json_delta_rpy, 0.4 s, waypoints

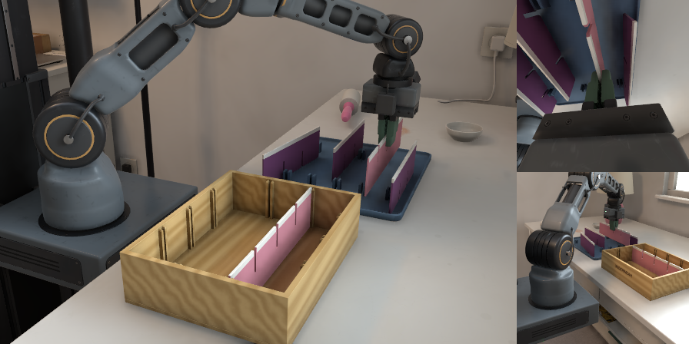R 520 326 94, 0 -1 -100, 100 0 0, 3. Base. Camera 716 -677 440, -39 84 -39, 91 42 0

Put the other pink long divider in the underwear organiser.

{"arm": {"position": {"x": -7.9, "y": -20.8, "z": 74.2}, "rotation": {"roll": 0.0, "pitch": 0.1, "yaw": 0.0}, "grip": 0.00}}
